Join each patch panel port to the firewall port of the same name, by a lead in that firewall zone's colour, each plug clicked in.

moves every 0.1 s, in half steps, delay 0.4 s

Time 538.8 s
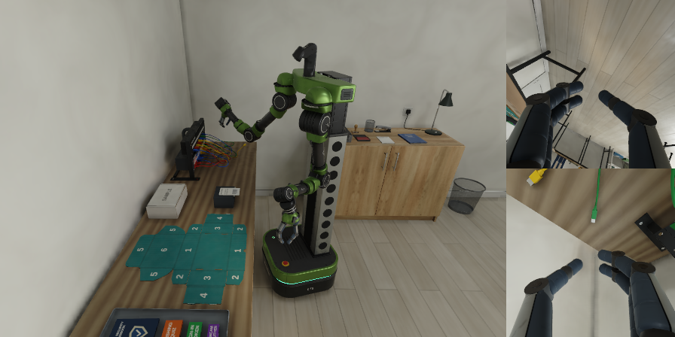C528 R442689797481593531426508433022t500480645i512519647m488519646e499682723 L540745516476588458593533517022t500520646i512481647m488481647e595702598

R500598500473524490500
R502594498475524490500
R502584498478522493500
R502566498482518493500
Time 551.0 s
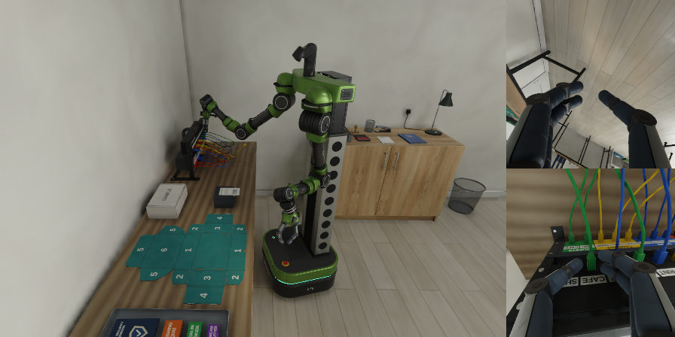C528 R410683754487599489505490401023t500480646i512519646m488521647e484673714 L540745516476588458593533517022t500520646i512481647m488481647e595702598

R592516510516542523500
R591524512515544521500
R589528516513544521500
R589532520509544519500
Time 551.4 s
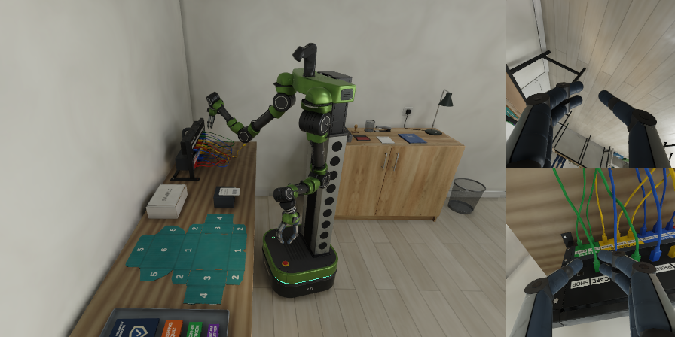C528 R421678756476597498487495401022t500480646i512519646m488519647e490680713 L540745516476588459593533517022t500520646i512481647m488481647e595702598

R587536522509544519500
R585538524507546517500
R582538526507546517500
R582538526507548517500
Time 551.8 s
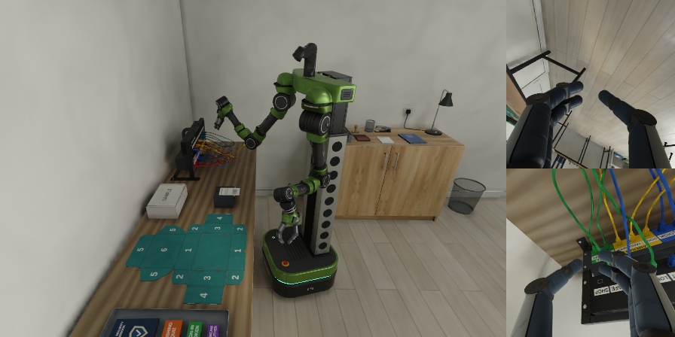C528 R435681758465593513464500407022t500480646i512519646m488519647e502691708 L540745516476588459593533517022t500520646i512481647m488481647e595702598

R582538526507548519500
R582540526507548517500
R580540526509546517500
R580540526509546517500
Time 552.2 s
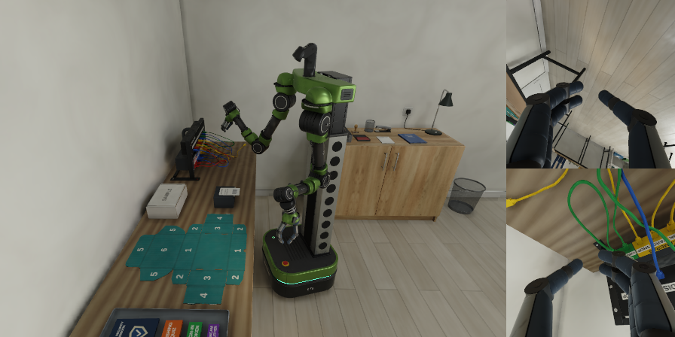C528 R448687762461588526442499418022t500480646i512519646m488519647e514698704 L540745516476588459593533517022t500520646i512481647m488481647e595702598

R580540526513544517500
R579538523515544517500
R575536523517540517500
R569534521517536515500
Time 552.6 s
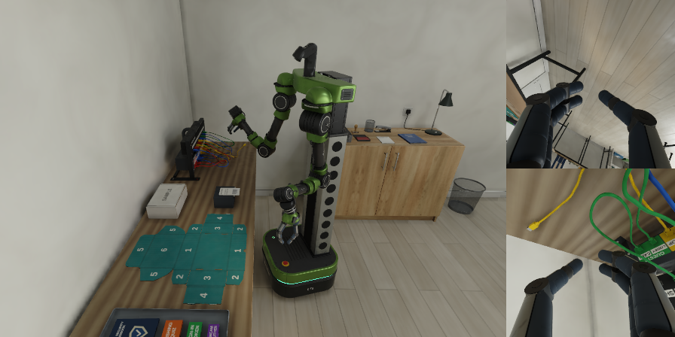C528 R461693767461583540423495436022t500480646i512519646m488519647e525702700 L540745516476588459593533517022t500520646i512481647m488481647e595702598

R561530518515530513500
R551524516513524511500
R533516510509516509500
hold
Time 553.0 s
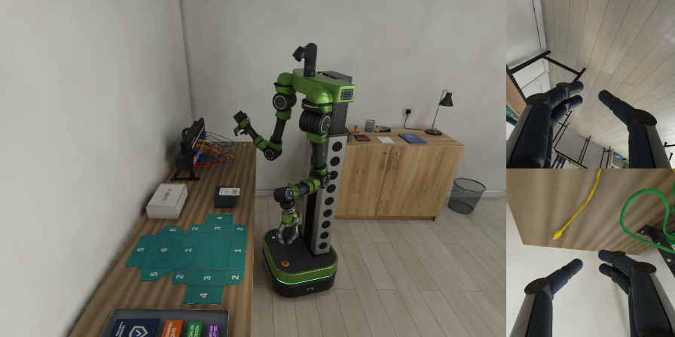C528 R473699771465576555411491456022t500480646i512519646m488519647e536705694 L540745516476588459593533517022t500520646i512481647m488481647e595702598

R508502503
hold
hold
hold
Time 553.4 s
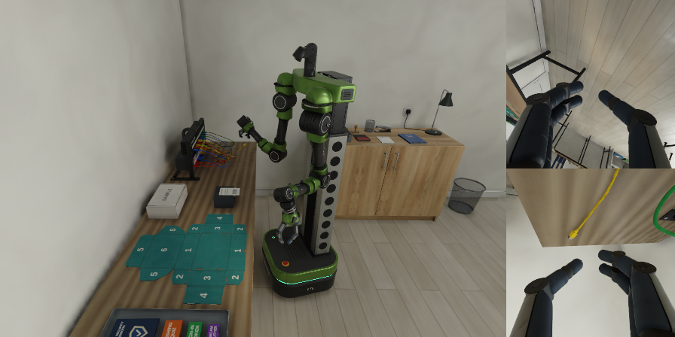C528 R482704774469569565406487468022t500480646i512519646m488519647e543706690 L540745516476588459593533517022t500520646i512481647m488481647e595702598

hold
hold
R500500500
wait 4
R502494500 L502494500
R502486500e500486500 L502486500e500486500
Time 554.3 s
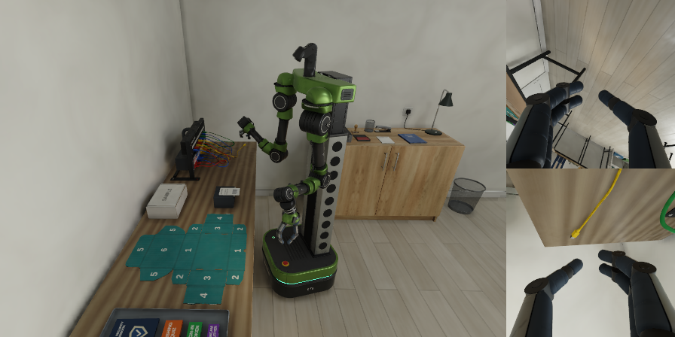C528 R482704775469568566406487469022t500480646i512519646m488519647e544706689 L540745516476588459593533517022t500520646i512481647m488481647e595702598

R502474500e500474500 L502474500e500474500
R502460500e500458500 L500462500e500458500
R502450498e500450500 L502450500e500450500
R502438498e496446502 L502438500e498446498
R502432498e494444504 L502434498e498446498
R502436500e496444504 L500436498e498446498
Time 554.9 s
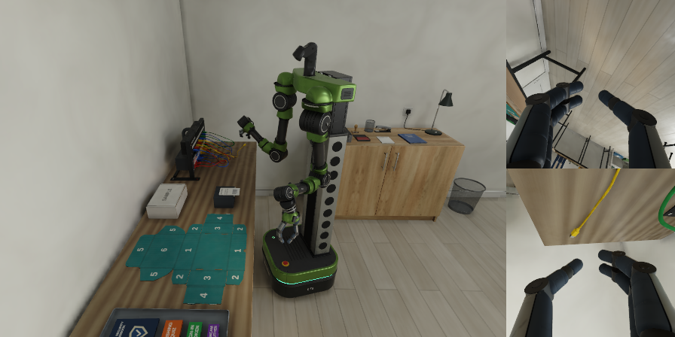C528 R482703775469568566406487469022t500480646i512519646m488519647e544705689 L540743516476588459593533517022t500520646i512481647m488481647e595701598

R502440500e498444502 L500442498e498444500
R502442500e498444500 L500444500e500444500
R502442500e498444500 L502444500e500444500
R502444500e500444500 L502444500e500444500
